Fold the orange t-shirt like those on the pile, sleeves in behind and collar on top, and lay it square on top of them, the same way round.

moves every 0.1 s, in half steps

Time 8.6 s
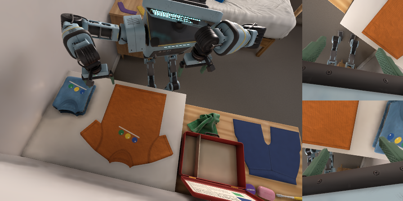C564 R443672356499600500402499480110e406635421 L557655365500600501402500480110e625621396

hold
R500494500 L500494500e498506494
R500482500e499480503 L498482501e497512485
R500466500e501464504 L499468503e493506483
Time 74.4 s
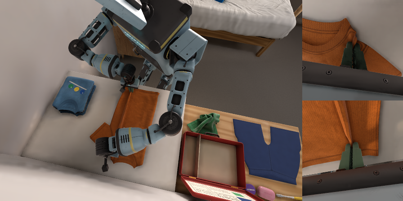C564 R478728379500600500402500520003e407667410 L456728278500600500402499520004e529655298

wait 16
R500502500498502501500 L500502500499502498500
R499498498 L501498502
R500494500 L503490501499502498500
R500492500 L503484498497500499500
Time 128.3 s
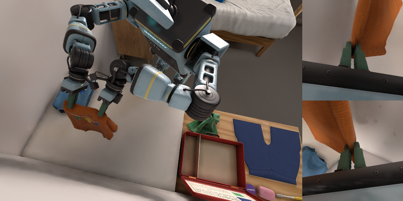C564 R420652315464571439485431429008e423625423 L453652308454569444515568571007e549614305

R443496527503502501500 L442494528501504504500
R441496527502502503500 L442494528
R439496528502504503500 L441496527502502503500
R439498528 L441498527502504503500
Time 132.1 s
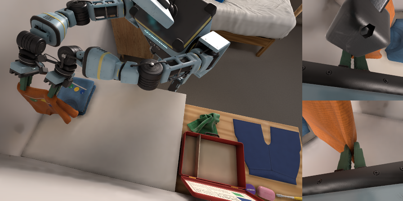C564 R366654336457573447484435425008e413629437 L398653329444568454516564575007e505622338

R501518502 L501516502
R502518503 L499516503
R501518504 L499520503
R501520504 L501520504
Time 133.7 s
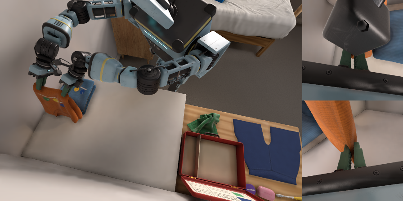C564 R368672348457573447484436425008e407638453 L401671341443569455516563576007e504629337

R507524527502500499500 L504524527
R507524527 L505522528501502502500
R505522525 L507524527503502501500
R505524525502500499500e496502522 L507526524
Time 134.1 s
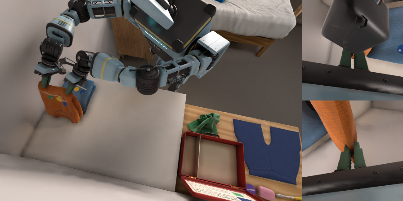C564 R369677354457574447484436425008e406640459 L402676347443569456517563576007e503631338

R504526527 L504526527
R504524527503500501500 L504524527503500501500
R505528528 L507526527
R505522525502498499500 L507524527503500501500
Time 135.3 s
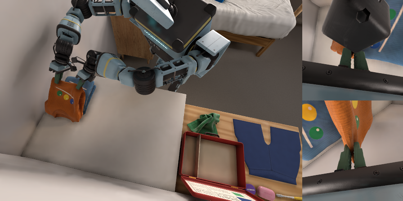C564 R373693371458577451483440421008e405645475 L406692364442571459517559579007e500639343

R504520524 L506522523e496506508
R506520523 L506520523503502501500e496506508
R504520524502500499500 L504520524
R505520521 L503520522
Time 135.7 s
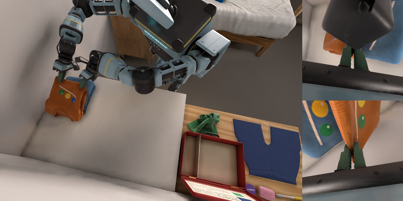C564 R374698376458577452483442421008e405647479 L407697370441571461517558580007e499641344

R504518519502500499500 L504518519502500499500
R504518519 L504516519
R504518519 L504516519
R504516519503500501500 L504516519501500502500
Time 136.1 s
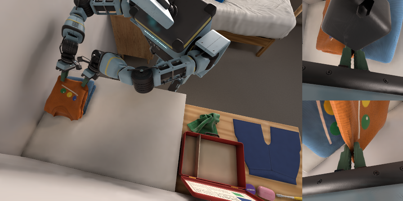C564 R375702380459578453483442420008e406648483 L408701374442572462518557580007e498643347

R504514519 L504516517
R504514517 L504514517
R503512515 L503512515502502499500
R502512513 L503512515
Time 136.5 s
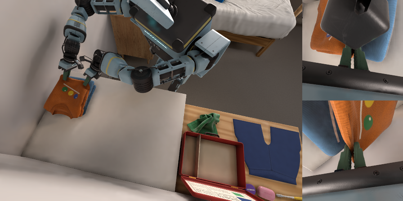C564 R376705384459578454483443419008e406649486 L409704378441572463518556581007e498646348

R504512512 L504512512
R504510512502500499500 L504510512501500502500
R501508512 L501510512
R501508509 L502508510
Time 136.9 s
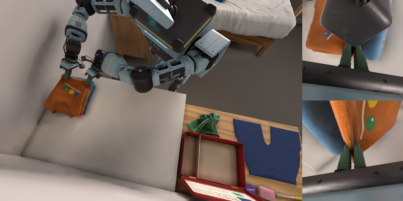C564 R376707387459579454483444419008e407649488 L409706380441572463518556581007e497647350

R502506506 L502504506e499512503
hold
hold
R500500500
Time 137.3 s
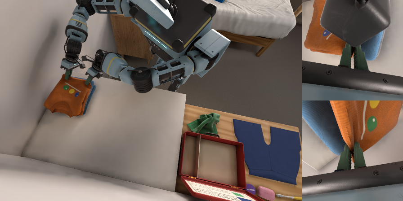C564 R377708387459579454483444419008e407650488 L410707381441572463518556581007e498649350

hold
Le503522498
L499502503e508546497
Le509554499
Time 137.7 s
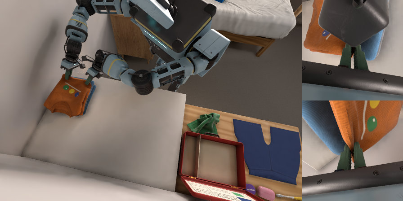C564 R377708387459579454483444419008e407650488 L409707381441572463517556581007e498654349

Re499492498 L499500503e511554502
L499500503500502500500e512552506
Le510544508
R502502503 L501502502500498500500
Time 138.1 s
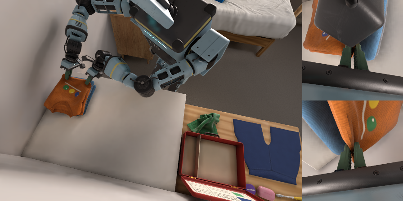C564 R377708388459579454483444419008e407649488 L410707381441572464518555581007e501664350

R503500505503500501500 L501504504
R505500507503498501500 L501502509
R505502507 L504502509500498500500
R503504508500498500500 L505502511
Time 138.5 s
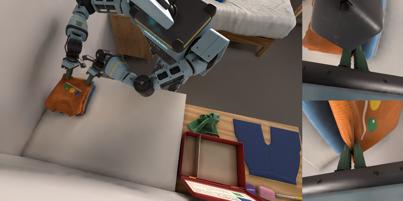C564 R378708389459579454484445418008e407648489 L410707382442572462516556581007e500665352

R503502508500498500500 L505502511500498500500
R504502509502496499500 L504502512503498501500
R504502509 L504504512503498501500
R504502509500496500500 L505504511
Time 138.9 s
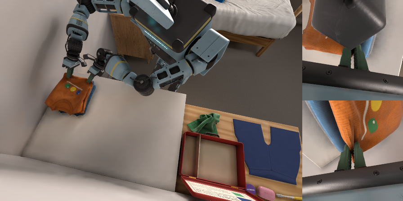C564 R378708391461580454485445418008e408648491 L411708385442572462515555582008e500666353

R506504508 L505504511500498500500
R505504507501498497500 L505502511
R502502506 L504502509500498500500
R502500506500498500500 L503502508
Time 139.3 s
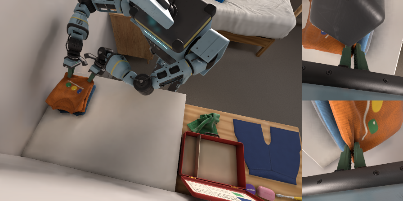C564 R379709392462580453486445417008e408648493 L412708387443572461514555582008e500667355

L502502506502498499500
R501502502
L501502502
hold
hold
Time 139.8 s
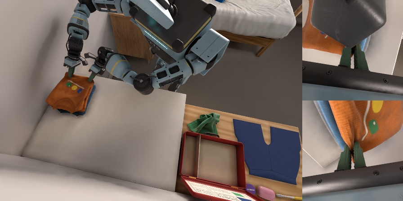C564 R379709393463580453487445417008e408648494 L412708388443573461513554583008e500667355

hold
R500500500502498499530 L500500500501500502529
R501498502
R502496503504500499500 L501498504506500501500
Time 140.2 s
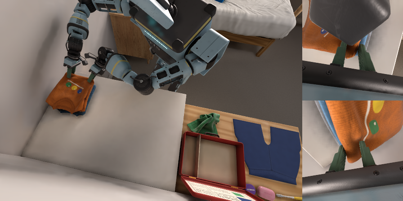C564 R380709393463581454487446417037e408648494 L412708388443573462513554583033e500667355

R503494508509500499500 L501494509509500499500
R502490510516500499500 L502490513513500498500
R503488515520500498500 L503486515519500496500
R504482517524500496500 L504482517524500496500
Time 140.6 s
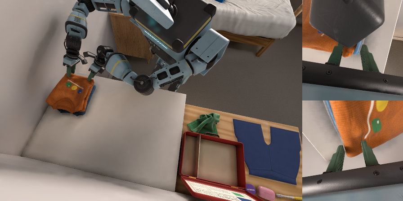C564 R380707396465586464486458411038e407646492 L413706391444578471514543589037e500667354

R503478518525500495505 L503478518525500497506
R502470513525500495500 L503472515525500497500
R504464512525500497508 L505466514525500495511
R513458508522500497500 L511458509521500495500
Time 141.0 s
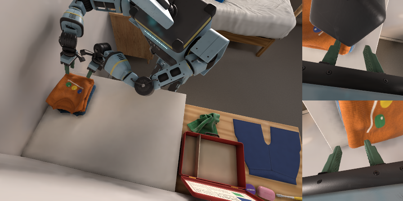C564 R381699399467593481485475404051e406642487 L414699394447584487515525596050e501667352

R521454502518500497509 L519452504518500497509
R522452497512500499500 L523452498512500499500
R521454495507500500500 L521456495506500498500
R513472498e500482493 L512472499
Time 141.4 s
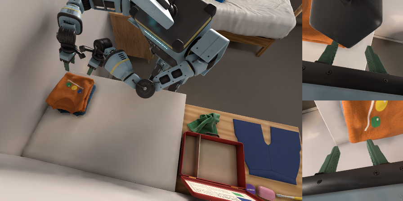C564 R386689398468594488485483403060e406637482 L419689393448585493515517597059e502665348

L504490499
L500500500
hold
hold
hold
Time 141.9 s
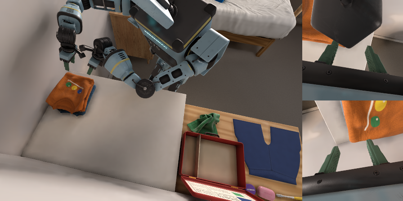C564 R386689398468594489485483403060e406636482 L419689393448585493515517597059e502665348

R501498497499502498500 L517500493501498497500
R503496493499504498500 L532500487504494495503
R505496489499506498500 L540500484504492495500
R504496488499510498500 L540498484503492493503
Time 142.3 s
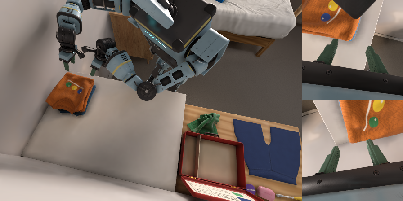C564 R386689397469594489482483403060e405636481 L424688391450587492512516598062e504667344

R504496485499512496500 L540498484503494493500
R506496484499512496500 L540500484503494493500
R506496481498514497500 L543500482504492492500
R508496480498516497500 L545498481504490492505e516504477
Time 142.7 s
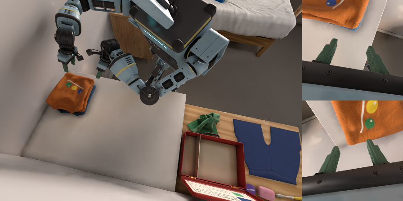C564 R387688393470595491472482406060e405636476 L434688387455589492508513599065e508669340

R507498478497518495500 L545498481504492492500e516492470
R507498475497520495497 L547498480504492492504e517482464
R509498472497522495500 L548498479504490492500e517478461
R510498469495524493500 L550498480503490491503e520476462
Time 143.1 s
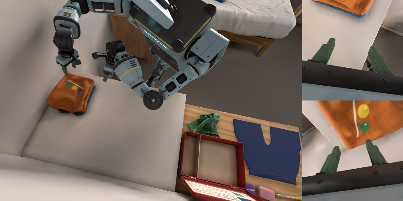C564 R389687388473596493457481412057e405636469 L444687382461592492501509600074e512666332

R510498469497526492500 L550498480503492491500e521476464
R512498468497526492500 L550498480504492492504e524474461
R512504465495528493500 L550500477504490492500e525476463
R511504463495528493500 L550498477503490491504e527474465
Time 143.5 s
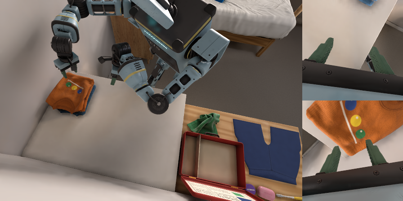C564 R391687381477597495439481423057e406636461 L455687378467594492495507600081e517661324

R513506462496530491500 L551500479503490491500e527472465
R513508462496532491497 L550502480504490492503e531470464
R514508461495532493500 L550502480506492491500e532470466
R513506459495530493500 L548500479504492492504e533468467
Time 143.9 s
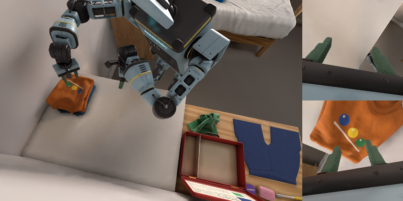C564 R394688372481598497421483440054e408637451 L466687373473596493489504599088e523654316

R514514461494530492500 L548504479504490492500e533470470
R511512460494532492500 L545502481504490492504e532470473
R513514462496532491500 L543502482504492492500e533484477
R514514461494532492500 L543502482504492492503
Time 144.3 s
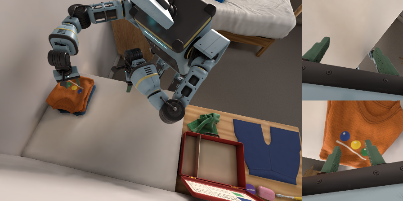C564 R397691364487599497409487462054e410639442 L476688369479598494482502598096e531649310

R513516462494530492500 L542504483504492492500
R511518463495530493500 L540504484503494493503
R511516463495528493500 L536504485503494493500
R512516465495528493497 L536504485503494493500
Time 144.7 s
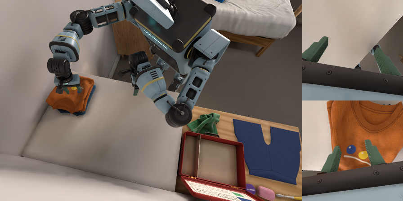C564 R400695355492600496402491484054e414642434 L485689365484599495477501597102e538650306

R510516466495526493497 L534504486501494494500
R510516469495524493500 L531504488502494496505
R509514472495524493500 L529504489504494495500
R508512473497522495500 L526504489502496496500
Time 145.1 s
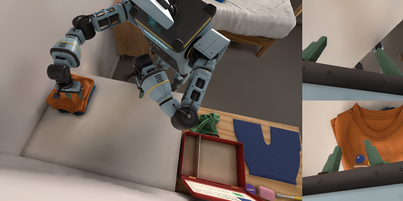C564 R402699348496600494400496504051e418644428 L492690362488599496473500596107e544651303

R507512475497518495500 L523504491502496496500
R507512478497516495500 L521504492502496496503
R506510481499516496500 L519502492501496497500
R506508484498514497500 L514502493501496497500
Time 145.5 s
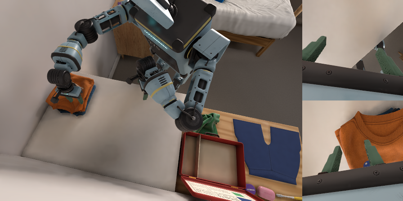C564 R404701343498600492402500517051e421646423 L497690360491600497470500595110e548652302

R503504491499508498500 L508502497
hold
hold
L500500500
hold
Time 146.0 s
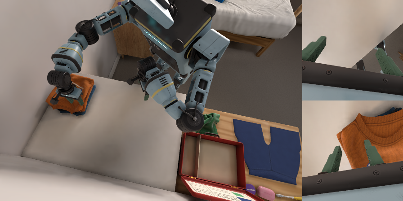C564 R404702342499600492402501521051e422646422 L498691360491600497469500595110e549652302

R500504500
R502510499e500498500
R502516499
R502516499
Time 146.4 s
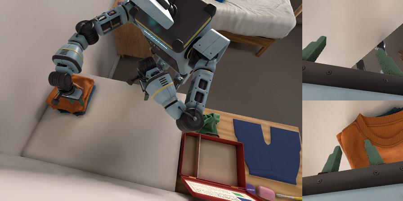C564 R404704342499600492402501521051e422646422 L498691360492600497469500595110e549652302

R502520499
R502520499498500501500
R502520499
R502518499
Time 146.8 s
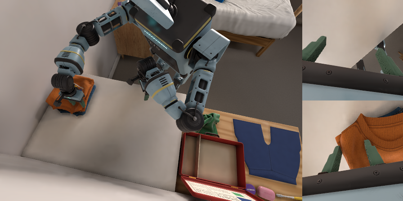C564 R405708342498600491402500521051e422649422 L498691360491600497469500595110e549652302

R502516499
R502512499
R500508500
hold
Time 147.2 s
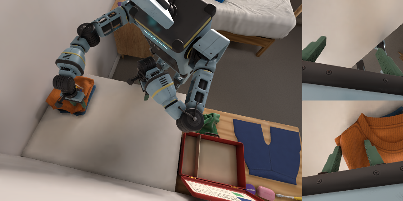C564 R405710342498600491402500521051e422650422 L498691360491600497469500595110e549652302

hold
R500500500500500500490
hold
hold
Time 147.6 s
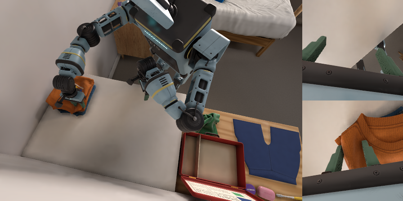C564 R405710342498600491402500521041e422650422 L498691360491600497469500595110e549652302

R500500500500498500497
hold
hold
R502500499500502500490
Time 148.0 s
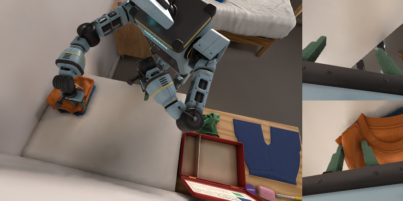C564 R405710342498600491402500520031e422650422 L498691360491600497469500595110e549652302

hold
hold
hold
R500500500500498500490
hold
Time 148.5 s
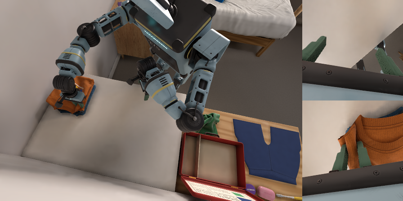C564 R405710342498600491402500520018e422650422 L498691360491600497469500595110e549652302

R500502500500500500500
R500502500500502500497
hold
hold
